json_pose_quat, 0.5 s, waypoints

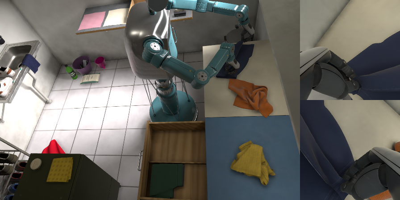R 482 -105 866, -43 8 -90, 88 -17 -44, 1, tips 16 40 123, 22 55 125, 5 56 125. L 609 154 891, -35 6 -94, -92 18 35, 0, tips 17 -43 123, 21 -57 125, 4 -54 124. Base. Camera 355 -1178 2121, -25 55 -79, 97 10 -24
{"right": {"position": [0.482, -0.105, 0.866], "rotation": [0.174, -0.751, -0.620, 0.144], "gripper": 0.001, "thumb": [0.016, 0.040, 0.123], "index": [0.022, 0.055, 0.125], "middle": [0.005, 0.056, 0.125]}, "left": {"position": [0.609, 0.154, 0.891], "rotation": [0.116, 0.626, -0.759, -0.137], "gripper": 0.000, "thumb": [0.017, -0.043, 0.123], "index": [0.021, -0.057, 0.125], "middle": [0.004, -0.054, 0.124]}, "base": [0.000, 0.000, 0.000]}

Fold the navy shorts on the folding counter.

{"right": {"position": [0.489, -0.107, 0.857], "rotation": [0.174, -0.754, -0.617, 0.143], "gripper": 0.000, "thumb": [0.021, 0.078, 0.101], "index": [0.019, 0.029, 0.111], "middle": [0.005, 0.043, 0.118]}, "left": {"position": [0.626, 0.151, 0.864], "rotation": [0.114, 0.627, -0.759, -0.135], "thumb": [0.021, -0.077, 0.102], "index": [0.019, -0.030, 0.111], "middle": [0.005, -0.044, 0.118]}}
